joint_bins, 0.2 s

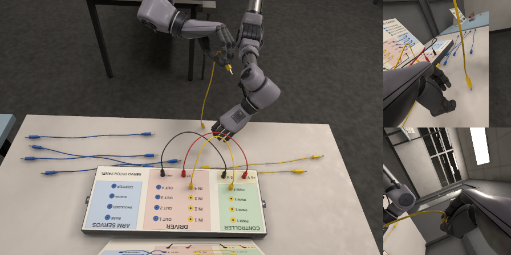R joints 73 -9 65 59 -85 -69, 714 24 395, 51 52 -68, -16 84 52, 4, tips 15 35 124, 21 55 126, 5 53 125, -11 48 122, -29 50 109. L joints 59 -9 44 32 -82 -33, 690 54 60, -19 -22 -96, -68 73 -3, 31, tips 15 -24 124, 23 -70 125, 5 -70 125, -13 -70 122, -33 -71 109. Torso joints 354. Base. Camera 1288 -82 839, -61 3 -79, -1 100 4

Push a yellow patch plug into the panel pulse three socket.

128 128 127 128 128 128 0 128 128 128 128 128 128 128 128 128 128 128 128 128 128 128 133 127 119 129 130 126 84 128 128 128 128 128 128 128 128 128 128 128 128 128 128 128 128 128 128 128
